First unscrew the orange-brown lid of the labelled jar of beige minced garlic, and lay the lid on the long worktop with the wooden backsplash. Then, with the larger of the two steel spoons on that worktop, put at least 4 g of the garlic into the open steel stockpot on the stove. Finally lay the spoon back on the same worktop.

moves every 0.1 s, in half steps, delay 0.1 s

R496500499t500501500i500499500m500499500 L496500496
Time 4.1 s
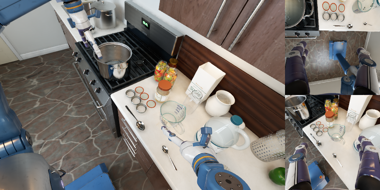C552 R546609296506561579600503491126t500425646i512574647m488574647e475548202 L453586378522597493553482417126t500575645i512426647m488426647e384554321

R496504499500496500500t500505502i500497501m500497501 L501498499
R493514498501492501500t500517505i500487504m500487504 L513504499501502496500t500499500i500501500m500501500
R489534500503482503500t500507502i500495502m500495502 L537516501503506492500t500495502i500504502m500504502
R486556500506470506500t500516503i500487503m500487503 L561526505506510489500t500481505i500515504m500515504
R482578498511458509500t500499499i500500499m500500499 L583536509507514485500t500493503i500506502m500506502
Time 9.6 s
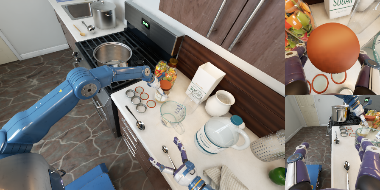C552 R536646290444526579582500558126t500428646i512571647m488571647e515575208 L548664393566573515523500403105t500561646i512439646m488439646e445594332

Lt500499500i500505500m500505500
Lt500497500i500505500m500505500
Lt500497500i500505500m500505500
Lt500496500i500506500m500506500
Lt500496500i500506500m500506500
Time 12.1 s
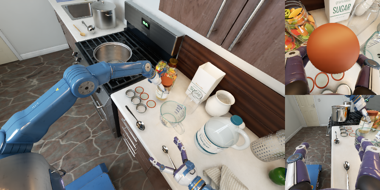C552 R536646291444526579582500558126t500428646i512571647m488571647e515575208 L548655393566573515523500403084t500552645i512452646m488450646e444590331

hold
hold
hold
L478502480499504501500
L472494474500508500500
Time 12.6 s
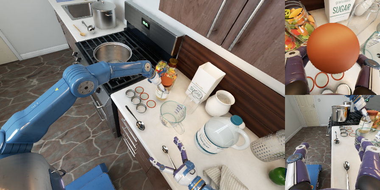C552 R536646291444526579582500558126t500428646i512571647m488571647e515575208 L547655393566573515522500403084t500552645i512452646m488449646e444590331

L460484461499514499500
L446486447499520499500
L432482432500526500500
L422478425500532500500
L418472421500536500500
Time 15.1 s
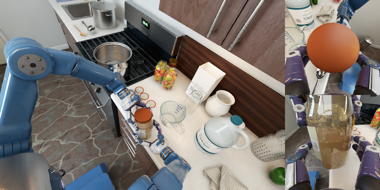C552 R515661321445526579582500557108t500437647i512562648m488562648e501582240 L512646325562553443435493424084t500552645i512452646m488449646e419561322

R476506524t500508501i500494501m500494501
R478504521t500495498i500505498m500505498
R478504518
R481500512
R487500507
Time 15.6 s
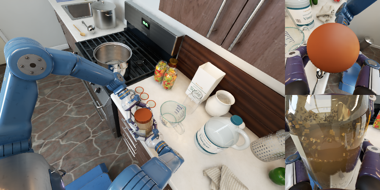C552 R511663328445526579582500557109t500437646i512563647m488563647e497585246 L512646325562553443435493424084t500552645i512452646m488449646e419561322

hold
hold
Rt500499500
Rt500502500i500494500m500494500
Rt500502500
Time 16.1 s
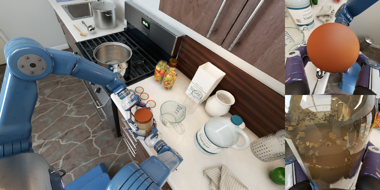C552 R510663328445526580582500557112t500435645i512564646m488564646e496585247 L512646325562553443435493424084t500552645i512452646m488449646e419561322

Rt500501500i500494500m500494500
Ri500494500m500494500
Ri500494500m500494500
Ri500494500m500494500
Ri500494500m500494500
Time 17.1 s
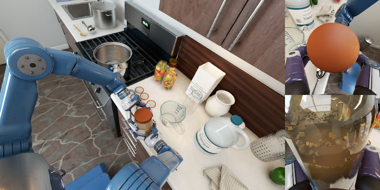C552 R510663328445526580582500557092t500436645i512545646m488545646e496585247 L512646325562553443435493424084t500552645i512452646m488449646e419561322

Ri500494500m500494500
Ri500495500m500495500
Ri500495500m500495500
Ri500495500m500495500
Ri500495500m500495500
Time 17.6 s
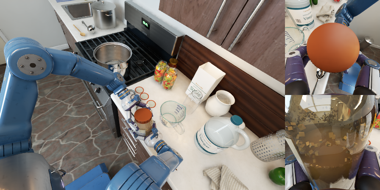C552 R510663328445526580582500557085t500436645i512538646m488538646e496585247 L512646325562553443435493424084t500552645i512452646m488449646e419561322

Ri500501500m500495500
Rm500495500
Rt500506500i500499500m500500501
Rt500527500i500487498m500490498
Rt500541497i500476495m500479495
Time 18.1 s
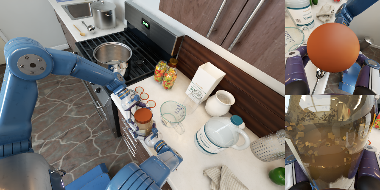C552 R510663328445526580582500557079t500439645i512536646m488534647e496585247 L512646325562553443435493424084t500552645i512452646m488449646e419561322

R492496497t500545492i500470491m500468489
Rt500537493i500470492m500469490
Rt500533494i500471492
hold
hold
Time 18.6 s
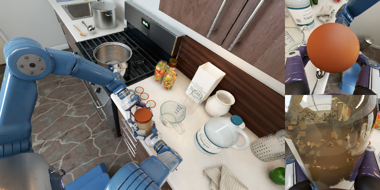C552 R510663328446526580583500556059t500455644i512532645m488531645e496585247 L512646325562553443436493424084t500552645i512452646m488449646e419561322

hold
hold
R492494497
L494496500
hold
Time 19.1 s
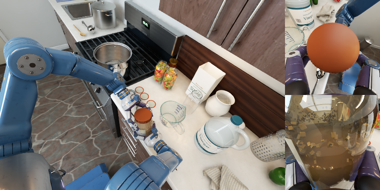C552 R510663328446526580583500556059t500455644i512531645m488531645e496585247 L512646325562553443436493424084t500552645i512452646m488449646e419561322

hold
R493494496
L497498497t500467496i500526497m500528498
Lt500489500i500509500m500510500
Lt500501500i500499500m500499500
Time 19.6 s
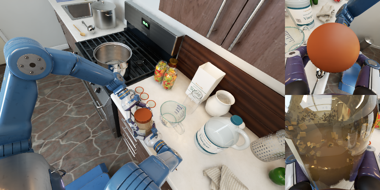C552 R510663328446526580583500556059t500455644i512532645m488531645e495585247 L512646325562553443436493424084t500552645i512452646m488449646e419561322

Lt500503500i500497500m500497500
Lt500504500i500495500m500495500
L496498499t500507500i500489500m500490500
Li500491500m500494500
Lt500503500i500495500m500497500
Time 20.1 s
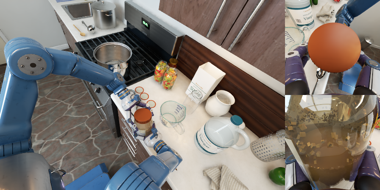C552 R510663328445525580582500557059t500455644i512531645m488531645e496585247 L512646325562553443436493424100t500560645i512444647m488442646e419561322

Lt500499500
Lm500501500
L496496499501502501500
L496490499508510503500
L496480501521522505500
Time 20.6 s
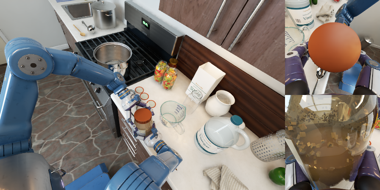C552 R510663328445525580582500557059t500455644i512531645m488531645e496585247 L512646325561554442435493425101t500560645i512442647m488441646e420561322

L494466503539542509500
L494454503552558514500
L496450501562570512500
L496456501562576507500
L496470499555582494500
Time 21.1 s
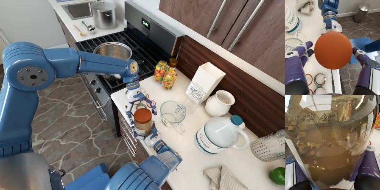C552 R510663328445525580582500557059t500455644i512531645m488531645e496585247 L511638327530581449408511462101t500560645i512442647m488441646e426559312

L494480497548590484500
L496488496541596474500
L496492496537596470500
L496494493536598468500
L496496493535598470500t500496500i500503500m500504500
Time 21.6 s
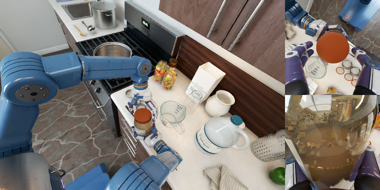C552 R510663328445525580582500557059t500455644i512531645m488531645e496585247 L511635328514594469416528547101t500560645i512442647m488441646e432558301

L494496494529600472500t500490501i500508501m500508501
L494498494526606472500t500497500i500503500m500503500
L496498496519604473500t500489501i500509501m500510501
L496498496517606475500t500503500i500499500m500499500
L496500496516606476500m500497500
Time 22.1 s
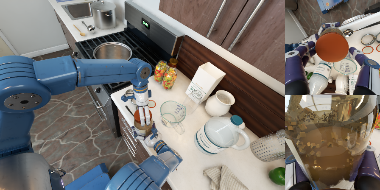C552 R510663328445525580582500557059t500455644i512531645m488531645e496585247 L511634327514597478494523597085t500551646i512449647m488449647e431557294

L496500496515598478500i500496499
L494500494512578483500
L494498494509552489500
L494498494504526493500
L496496496
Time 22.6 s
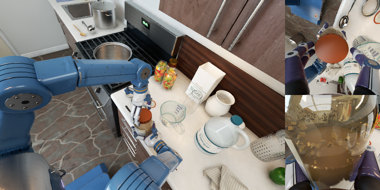C552 R510663328445525580582500557059t500455644i512531645m488531645e496585247 L511635327514597479559509580094t500556646i512445647m488445647e432557294

L496496496500502500500
hold
hold
hold
L494496494t500493500i500505500m500504500
hold
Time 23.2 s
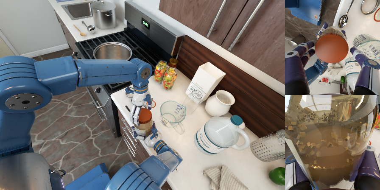C552 R510663328445525580582500557059t500455644i512531645m488531645e496585247 L511635327514597478560509579094t500556646i512445646m488445647e432557294

Li500505500m500504500
Lt500499500i500505500m500505500
Li500505500
Lt500499500i500505500m500505500
Lt500497500i500501500m500505500
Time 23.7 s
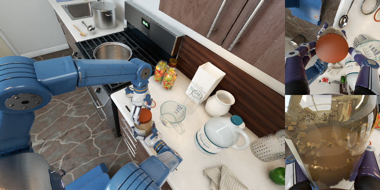C552 R510663328445525580582500557059t500455644i512531645m488531645e496585247 L511635327514597478560509579081t500550646i512452646m488451647e432557294

hold
Lt500497500m500499500
Lt500494500i500506500m500505500
Lt500478498i500519499m500518499
Lt500465493i500530496m500530496
L496496496500498500500t500461490i500533494m500533494
L496496496499490501500t500459488i500534493m500535493
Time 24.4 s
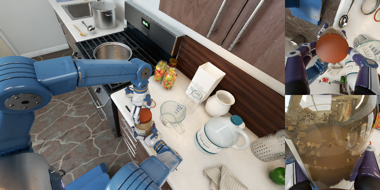C552 R510663328445525580582500557059t500455644i512531645m488531645e496585247 L511635327514597478560509579074t500546646i512455647m488454647e432557294

L496496496497478503500
L496496496496462507500t500460489
L496496496493450510500
Ri500474493 L497496497491438514500
L497496497490426515500
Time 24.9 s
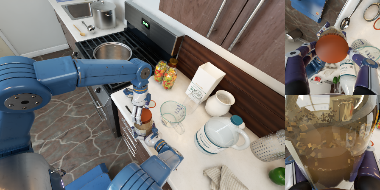C552 R509663328442525577580502560058t500454643i512530645m488529645e497587247 L511635327514597478543514589073t500545645i512455646m488454647e432557294

L494496497488406520500
L494496497485392522500
L496496496483388525500
L496496496481388524500
L497496497483392522500
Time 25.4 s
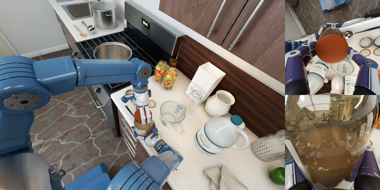C552 R510663328444525579582501558058t500455643i512530645m488529645e496586247 L511635327514597478466525591073t500545645i512455647m488454647e432557294

L497496497484390524500
L496496496484390524500
L496496496483392522500
L496496496483392522500
L497496497483394522500
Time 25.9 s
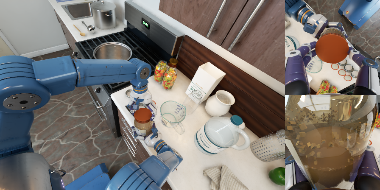C552 R510663328445526579582501557058t500455643i512530645m488529645e496586247 L510635327514597478404519520073t500545645i512455647m488454647e431556294

L497496497484390524500
L497496497485392522500
L497496497485390522500
L496496499483390522500
L496496499483392522500
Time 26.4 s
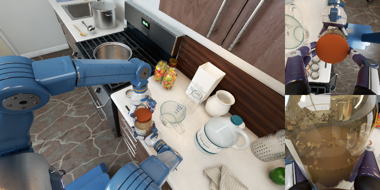C552 R510663329445526579582501557058t500455643i512530645m488529645e496585247 L511634327514597479428496431073t500545645i512455647m488455647e431556294

L496496499484390524500
L496496496484392524500
L496496496484392524500
L496496496483392522500
L496496496483392522500
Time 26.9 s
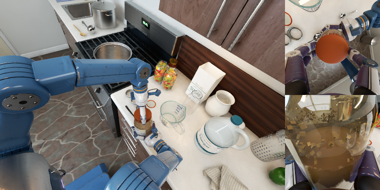C552 R510663328445526579582501557058t500454643i512530645m488529645e495585247 L511634327514597479516477404073t500545645i512455647m488455647e431556294

L494496497483392522500
L497496497483392522500
L497494497483394522500
L496494496483392522500
L494492497484392521500
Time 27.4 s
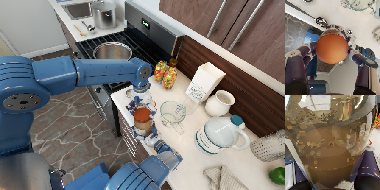C552 R510663328445527579582501557058t500454643i512530645m488529645e495585247 L510634327514597479590479463073t500545645i512455646m488454647e431556294

L494492497484394521500
L494492497486410520500
L496496496488432514500
L496496496494462508500
hold
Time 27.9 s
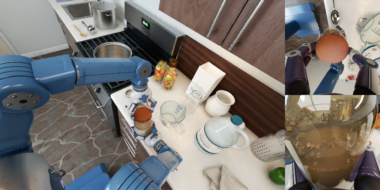C552 R510663328445526580582500557058t500454643i512530645m488529645e496585247 L510633328514597479590496543073t500545645i512455646m488454647e431556294

hold
hold
L494490497501502499500
L492480500501504499500
L489468505501508499500
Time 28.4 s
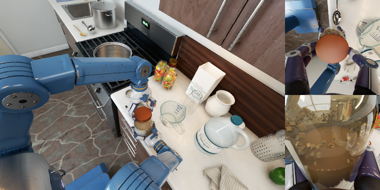C552 R510663328445525580582500557058t500454643i512530645m488529645e496585247 L510632328514597479588498548073t500545645i512455646m488455647e431556294

L483460514506514500500
R494494494 L471464533511524503500
R496494493 L461474552520534506500
R499490484500500500500 L451486573525546509500
R502488479501500501500 L445498581528552512500
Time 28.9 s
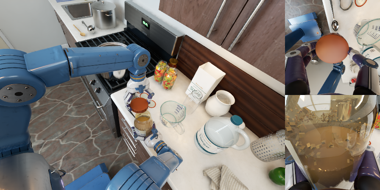C552 R510663328445525580582500557058t500454643i512530645m488529645e496585247 L505625337508599486596496529073t500545645i512455646m488455647e428555298

R506482469504500501500 L440508585525556509500
R511480459506500503500 L440518585518556505500
R514474451506500503500 L440526585510556502500
R517474445506498503500 L442536584504556501500
R519472442506498503500 L445550578503556500500
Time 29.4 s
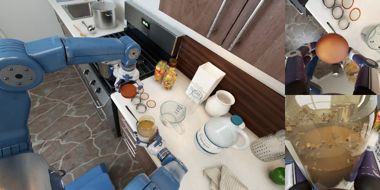C552 R514659318445520581583500556058t500454643i512530645m488529645e500582241 L491629360501600499598499480073t500545645i512455646m488455647e422555309

R519474442506500506500 L452562568503550500500
R521472441506500506500 L457578559501544501500
R519474440507498504500 L459586553501540501500
R519476442506498503500 L462592550503540500500
R519478448504500504500 L462592550503540500500
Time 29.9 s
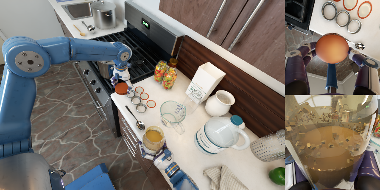C552 R520653304444512582583500556058t500454643i512530645m488529645e509579228 L481647377500600499582499443073t500545645i512455646m488455647e416561325

R515480458503500503500 L462590547503538500500
R509482466504500501500 L464588543501534499500
R505486476 L470584532501528499500
R503490483 L477582522501520501500
L484572510501512501500
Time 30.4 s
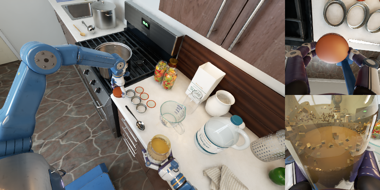C552 R523650296444508583583500556058t500454643i512530645m488529645e514578217 L474670388500600499561499421073t500545645i512455646m488454647e415572338

R497496494 L490562501503508500500
L492546497
L493528496501502499500
L493512496
L493502498
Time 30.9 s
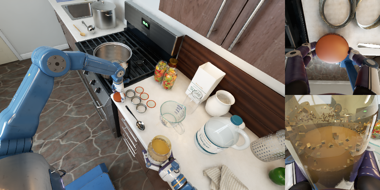C552 R523650295444508582583500556058t500454643i512530645m488529645e514578216 L474684389500600499556499417073t500545645i512455646m488455647e419578342

hold
L493496498
R497496497
hold
R497496497
R499498496
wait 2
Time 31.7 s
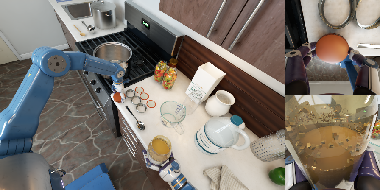C552 R524650295444508582583500556058t500454643i512530645m488529645e514578216 L474684389500600499556499417073t500545645i512455646m488455647e419578342

hold
L492500497
L492504497
L493508498
L493508498
L493510498
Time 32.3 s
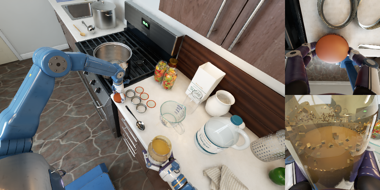C552 R524650295444508582583500556058t500454643i512530645m488529645e515578216 L474686389500600499556499417073t500545645i512455646m488455647e419579343

L492510497
L492510497
R494496497 L492496497
hold
hold
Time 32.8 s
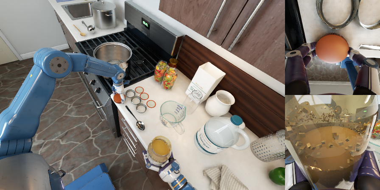C552 R524650295444508582583500556058t500454643i512530645m488529645e515578216 L474686389500600500556500417073t500545645i512455646m488455647e420580343

hold
hold
hold
Lt500479497i500518498m500518498
Lt500499500i500500501m500500501
Lt500502500i500498500m500498500
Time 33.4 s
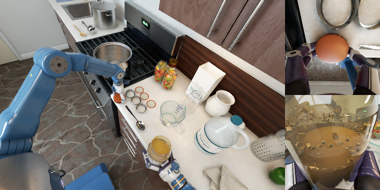C552 R523650295444508582583500556058t500454643i512530645m488529645e514578216 L474686389500600499556499417074t500545645i512455646m488455647e419580343

Lt500503500i500496500m500496500
Lt500507500i500494500m500494500
L492498500t500507500i500494500m500494500
Lt500504500i500496500m500497500
hold
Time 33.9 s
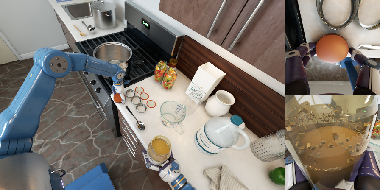C552 R524650295444508582583500556058t500454643i512530645m488529645e514578216 L474686389500600499556499417087t500553645i512449647m488448647e419580343

L493490498t500499500
L493478498i500500499
L494460494501496501500t500486500i500511500m500511500
L499444490500492503500t500488500i500512500
L506444480500480506500i500512500m500511500
